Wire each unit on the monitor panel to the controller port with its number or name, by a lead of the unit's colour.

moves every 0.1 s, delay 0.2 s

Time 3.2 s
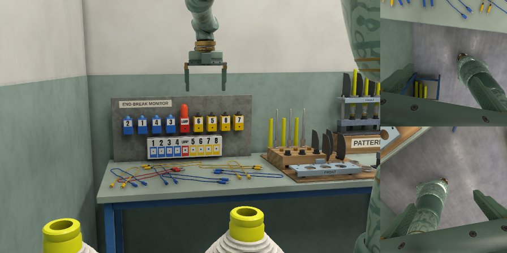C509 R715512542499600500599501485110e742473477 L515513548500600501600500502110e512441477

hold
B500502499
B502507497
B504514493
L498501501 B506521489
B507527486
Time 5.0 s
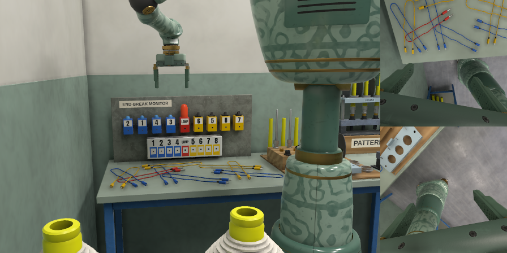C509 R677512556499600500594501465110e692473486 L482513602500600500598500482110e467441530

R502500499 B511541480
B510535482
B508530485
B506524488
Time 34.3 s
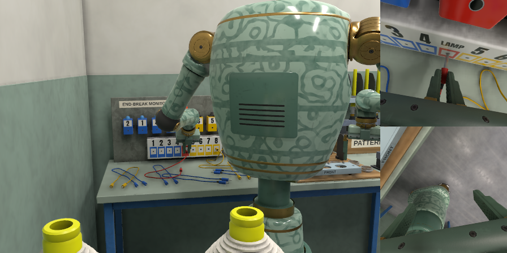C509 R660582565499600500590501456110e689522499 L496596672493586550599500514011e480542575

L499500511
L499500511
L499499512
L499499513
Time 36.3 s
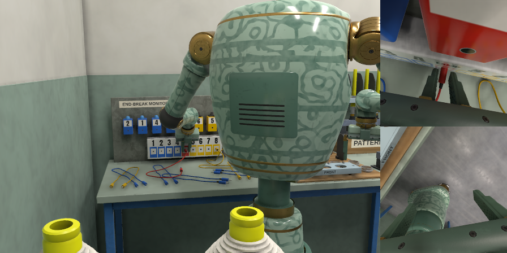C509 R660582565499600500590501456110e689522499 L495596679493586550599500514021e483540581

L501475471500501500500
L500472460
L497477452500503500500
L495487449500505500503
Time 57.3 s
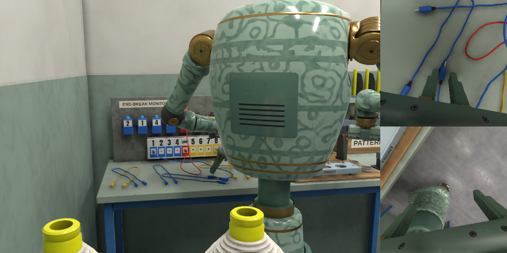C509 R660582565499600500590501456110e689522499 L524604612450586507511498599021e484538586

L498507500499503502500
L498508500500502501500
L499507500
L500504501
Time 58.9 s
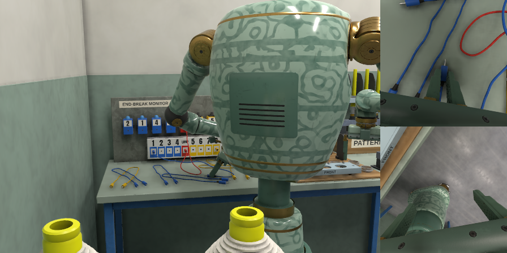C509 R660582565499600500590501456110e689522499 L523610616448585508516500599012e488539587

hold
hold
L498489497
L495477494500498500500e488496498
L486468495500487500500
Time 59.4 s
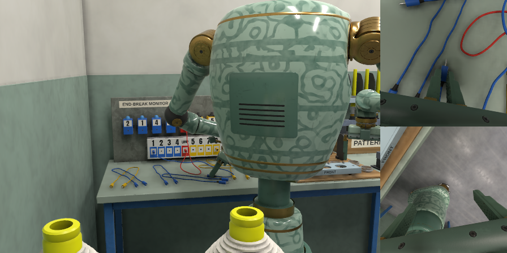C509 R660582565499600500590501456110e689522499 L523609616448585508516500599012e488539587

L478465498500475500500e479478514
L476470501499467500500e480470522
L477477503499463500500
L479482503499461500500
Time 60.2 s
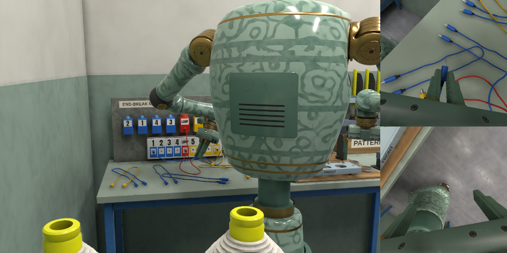C509 R660582565499600500590501456110e689522499 L508589616459586469439500579011e473523594

L484490505500462500500
L484491506500462500500e483485493
L484492507500462500500e483487491
L485492507500463500500
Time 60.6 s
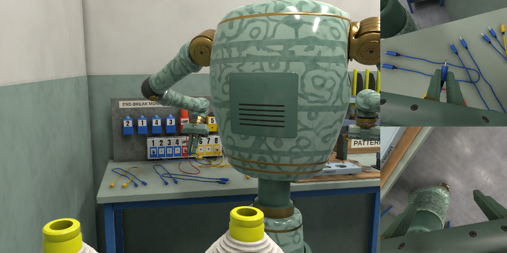C509 R660582565499600500590501456110e689522499 L501584618483586451406500533011e465514594

L485492508500463500500
L484492508500462501500
L484492509500462501500
L485492510501463500500
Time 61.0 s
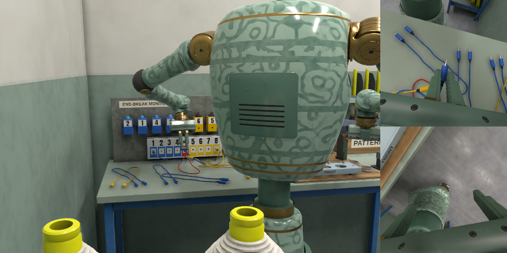C509 R660582565499600500590501456110e689523499 L494581621512586450403500477011e458507590

L484493510501462500500
L484494511500462500500
L485494511500463500500
L487494510501469500500
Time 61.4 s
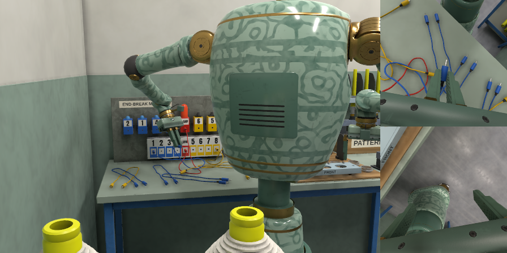C509 R660582565499600500590501456110e689523499 L488578625537586464431500428011e451493587

L489495508501475500500
Re500499500 L490496508500477500500e500481500
Re500499500 L490497507500478501500e496491493
Re500500499 L491497506500481501500e493496489
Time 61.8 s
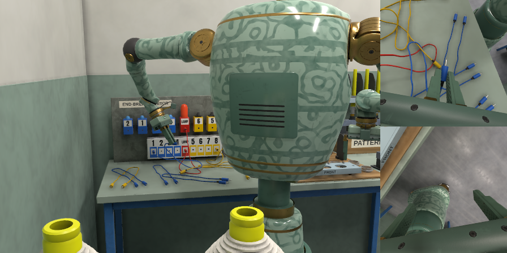C509 R660582565499600500590501456110e689523499 L482576629549586484469500405011e450477589

L492497506500482500500e493499488
L492498505500482500500e493500488
L490497507500478500500e493496486
L485496510500471500500e493493485
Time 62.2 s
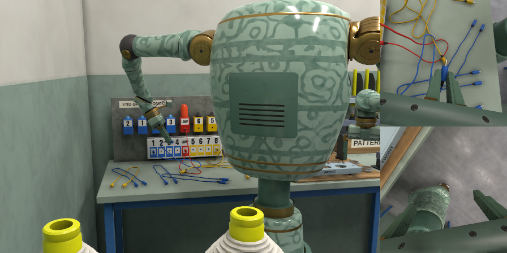C509 R660582565499600500590501456110e689522499 L479575632551586497494500400011e448475585

L481494513500465501500e493491484
L480495514500462501500e493493483
L479495514500462501500e494494484
L479495515500462500500e495496486
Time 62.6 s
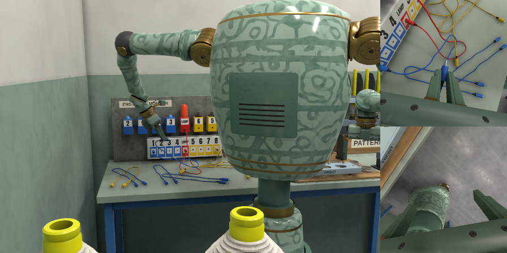C509 R660582565499600500590501456110e689522499 L471573637546586521542500409011e445472578

L480495515500464500500e498494493
L480495515500467501500e502490502
L481496513500469501500e506485510
L484496512501474500500
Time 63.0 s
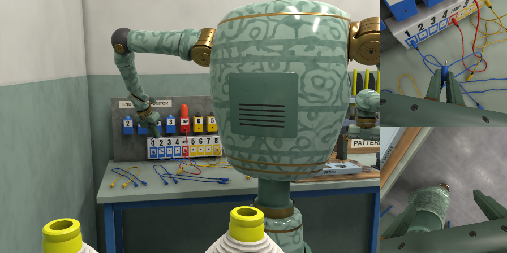C509 R660582565499600500590501456110e689522499 L462571643529586542583499445011e443470573

L488497510501481500500
L488498509500483500500
L489498508500484500500
L487498511500483500500
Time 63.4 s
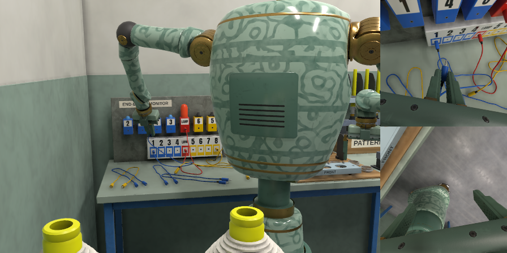C509 R660582565499600500590501456110e689523499 L456570648512586549597500477011e447463579

L478498522499479500500
L472498531499477500500
L479499530500485501500
L489500522
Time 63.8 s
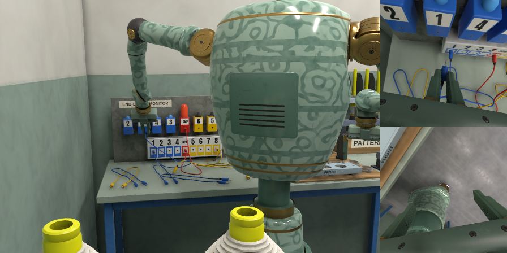C509 R660582565499600500590501456110e689523499 L448569656498587550600499505011e454459591

L495500510
L498499502500500500500
hold
hold
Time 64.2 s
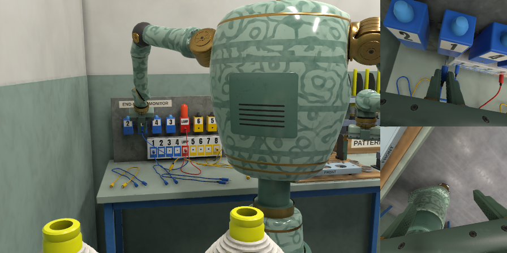C509 R660582565499600500590501456110e689523499 L444569664493587550599500514011e458462597

hold
hold
hold
hold
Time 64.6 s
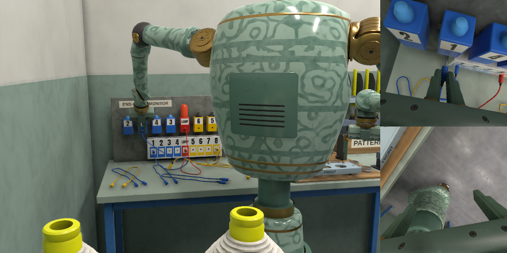C509 R660582565499600500590501456110e689523499 L444569664493587550599500514011e458462597

hold
hold
hold
L500499503
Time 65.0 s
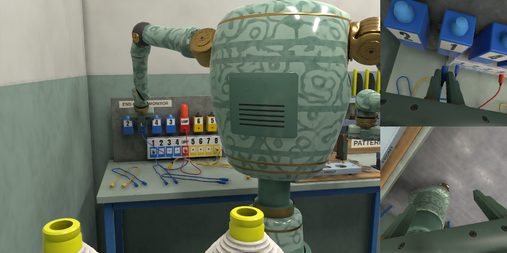C509 R660582565499600500590501456110e689523499 L444569664493587550599500514011e458462597

L500499506501500500500
L500499506
L499500505
L499500506
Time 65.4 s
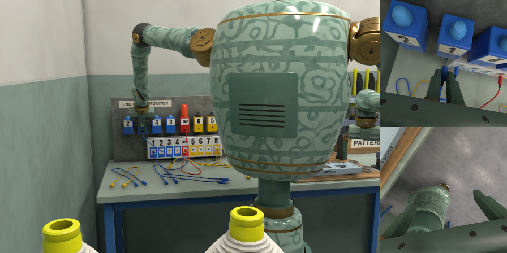C509 R660582565499600500590501456110e689523499 L444569665493586550599500514011e458462597

L499499507
L499499509
L498499512
L498500513
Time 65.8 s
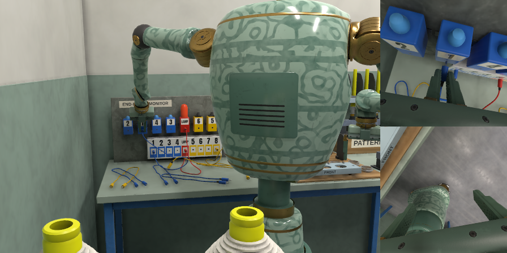C509 R660582565499600500590501456110e689523499 L444569668493586550599500514011e458464598

L498499513
L497499513
hold
hold
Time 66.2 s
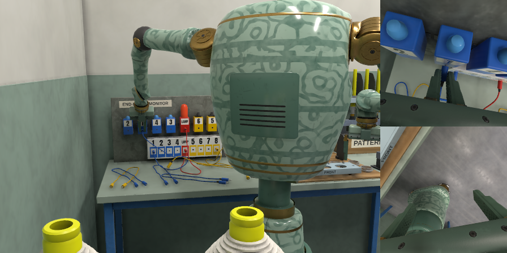C509 R660582564499600500590501456110e689523499 L443569670494587548599499514011e458466598

L498499509
hold
hold
hold
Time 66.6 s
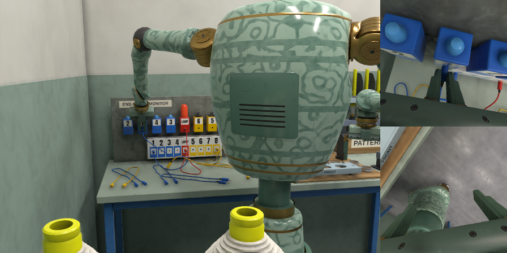C509 R660582564499600500590501456110e689523499 L443569670494587548599499514011e458467599

L499499504
L500499500
L500499499
L500499499501500500510
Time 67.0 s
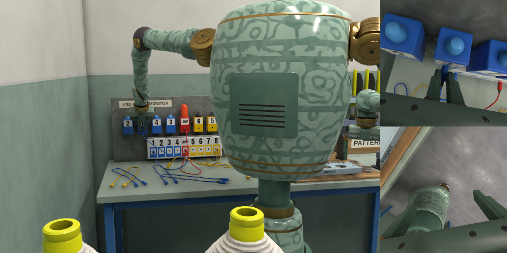C509 R660582565499600500590501456110e689523499 L443569670493587549599499514011e458466599

hold
hold
hold
L501499498
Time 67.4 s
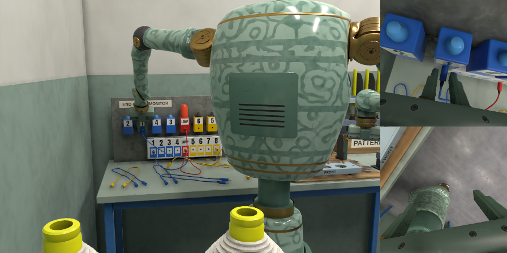C509 R660582565499600500590501456110e689523499 L443569670493586550599499514021e458466598

L503497488
L506495476499499500500
L512497462496491499500
L517501453492481498500e542468528
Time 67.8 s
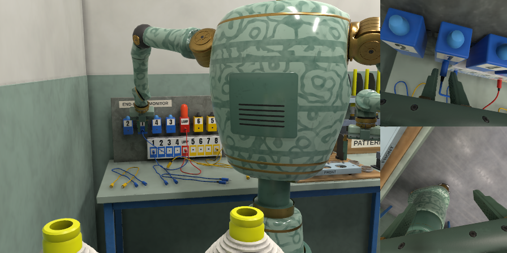C509 R659582565499600500590501456110e689523499 L444568667493586550599499515021e458464598

L518507457487471496500e552478535
L519513467485465493500e543494529
L517517474485462490500e523504517
L515518478486462487500e500510504
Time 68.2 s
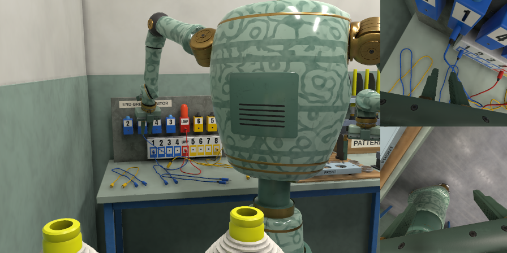C509 R660582565499600500590501456110e689522499 L451570649484593534589499545021e472452607

L514517482488463486500e479514492
L515518484490463485500e469518485
L515519486492462484500e460527478
L515520489495462483503e458532473
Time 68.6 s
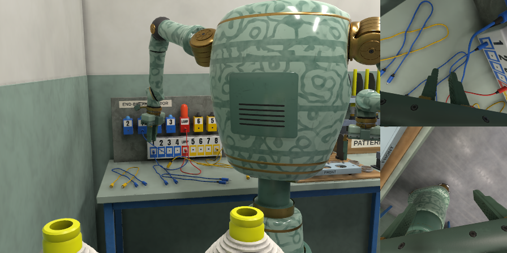C509 R660582565499600500590501456110e689522499 L458577641491599508551498586021e475456610

L514521491498462482500e460534468
L516523493500462482500e463539464
L519527498502463482500e469546463
L519530504504466483500e475554461
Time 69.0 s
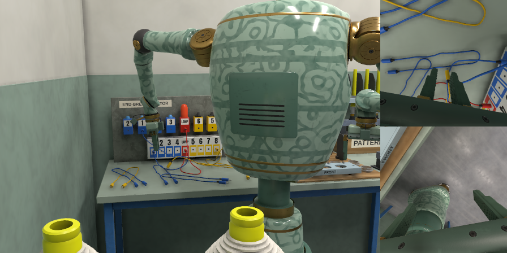C509 R659582565499600500590501456110e689522499 L464586636515599503496497600024e458468599

L512526509504478490500e484556464
L505519513502491496500e495548475
L502511510e501529489
Le501509498
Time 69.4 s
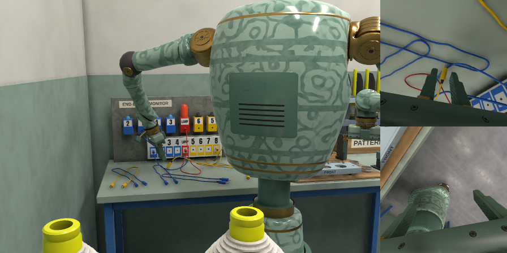C509 R659582565499600500590501456110e689522499 L471597639530594516457498590024e448490583

hold
hold
hold
hold
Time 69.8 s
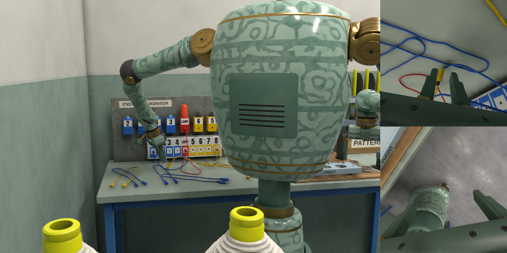C509 R660582565499600500590501456110e689523499 L471599641530594516456498590024e448497580

L501501500500505500496
L503503501499509500500
L506506502498509500500
L508507503499507501500
L509509502499504501500
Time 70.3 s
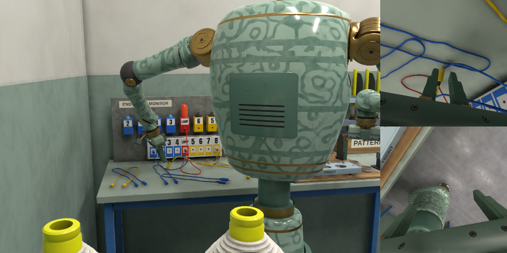C509 R660582565499600500590501456110e689523499 L472600641531594514462499593020e449500579

L510509502
L508506502
L505504501
hold
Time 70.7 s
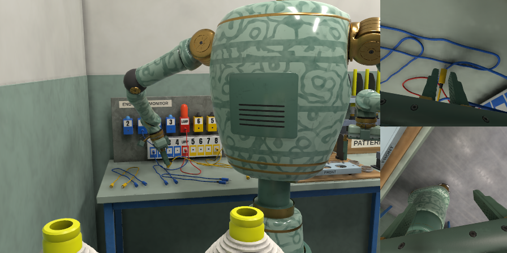C509 R660582565499600500590501456110e689523499 L475604642531594510469500595020e451507580

L501500500
hold
L500499500501500500479
hold
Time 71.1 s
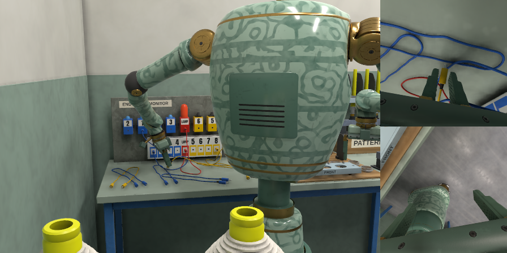C509 R660582565499600500590501456110e689523499 L477605643531594510469500595020e452508580

hold
hold
L500500500
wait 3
L501489496
L502477492500501500500
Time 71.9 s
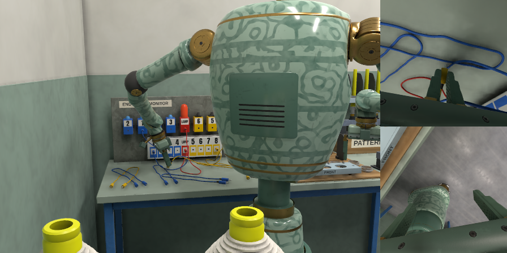C509 R660582565499600500590501456110e689523499 L477605643531594511469499595011e452508580

L506464488499506502500
L513456486498512505500
L519460487497521509500
L522470491497529513500
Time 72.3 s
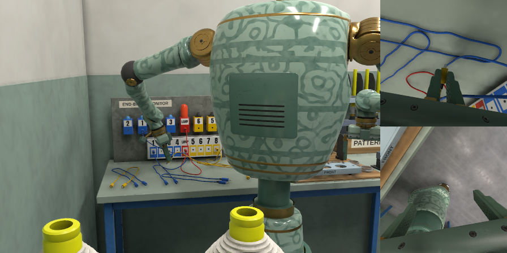C509 R659582565499600500590501456110e689523499 L478596640530595510472499596011e448495582

L520479496499532515500
L516485501502532516500
L515490505505532516500
L518493508506532515500
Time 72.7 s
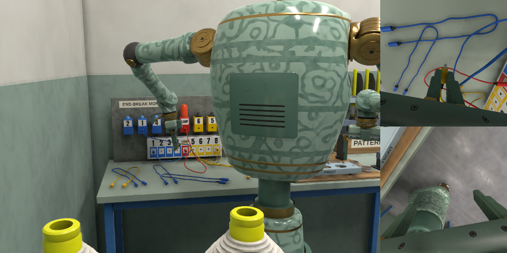C509 R660582565499600500590501456110e689523499 L487583636514599498510500599011e449484587

L519496509508532514500
L519499510510533513500
L518502512511532512500
L518504515512532510500
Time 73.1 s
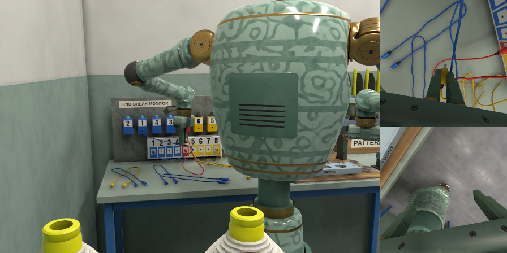C509 R660582565499600500590501456110e689523499 L493579639492600506555500584011e452500585

L518508520513532509500
L518512525514532507500
L516518533514529505500
L513523541512524503500
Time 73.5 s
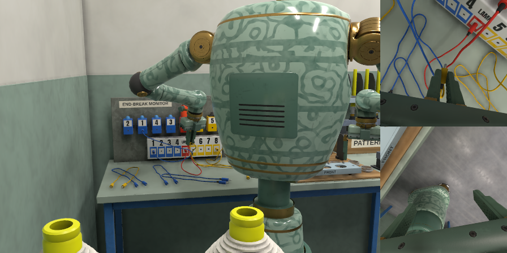C509 R660582565499600500590501456110e689523499 L501581646484594529587500548011e456510585

L507526545507515501500
L502525545504507500500
L499519535
L498513522
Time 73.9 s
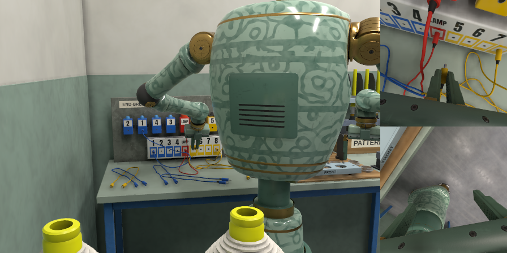C509 R659582565499600500590501456110e689523499 L506589660491587548598501517011e463521586

L498506511
hold
hold
hold
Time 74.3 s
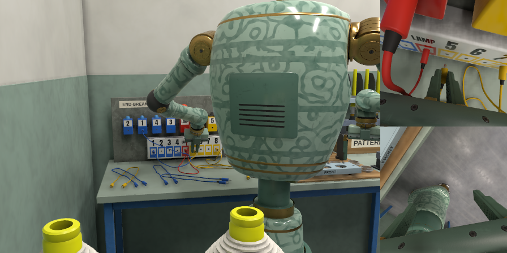C509 R660582565499600500590501456110e689523499 L506596674493586550599500514011e471526590

hold
hold
L498500500
hold
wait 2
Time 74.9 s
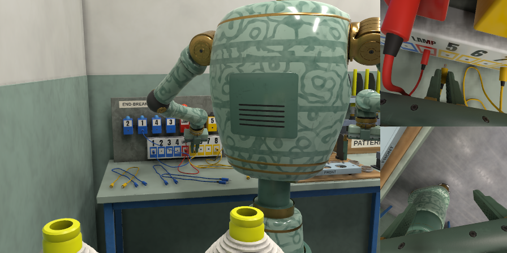C509 R660582565499600500590501456110e689523499 L506596674493586550599500514011e471526590

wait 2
L500499505501500500500
L500499509502500500500
L500499509
L499499507
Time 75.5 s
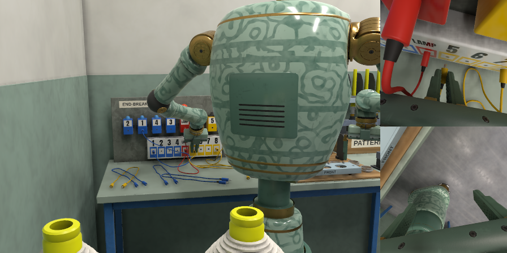C509 R660582565499600500590501456110e689523499 L505596675493586550599500514011e471526590

L499499507
L499499507
L499499508
L499500510
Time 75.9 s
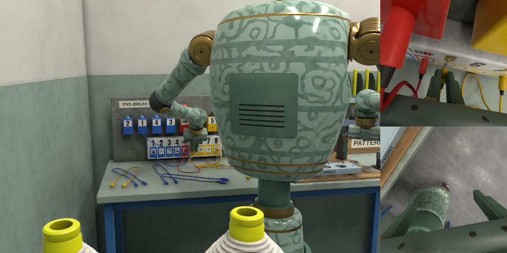C509 R660582565499600500590501456110e689523499 L505596678493585552599500515011e473526591

L498500511
L498499512
L498499512
hold
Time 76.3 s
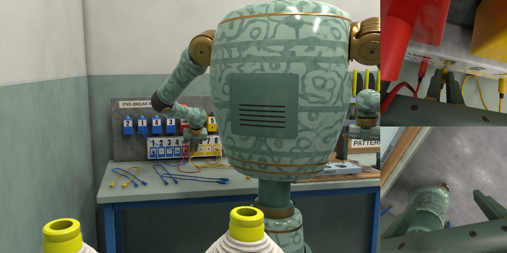C509 R660582564499600500590501456110e689523499 L505596680493586551599499515011e474527592

hold
L499499503
L500499499
hold
L501499499500501500510
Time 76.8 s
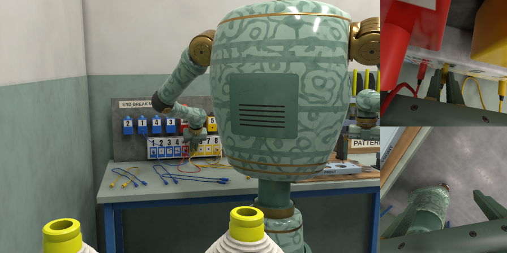C509 R660582564499600500590501456110e689523499 L505596681493586551599499515011e475527593

hold
hold
L499499500
L499497499
